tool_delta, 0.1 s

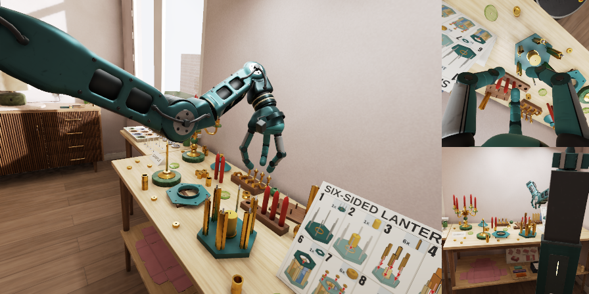R 135 243 589, 2 100 -7, -65 7 76, 42, tips 0 -29 153, 25 15 153, -26 15 152. Base. Camera 544, 3 33 95, 100 -9 0

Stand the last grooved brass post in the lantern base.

R499500501500500500501t500500500i500501499m500500500 B555500500
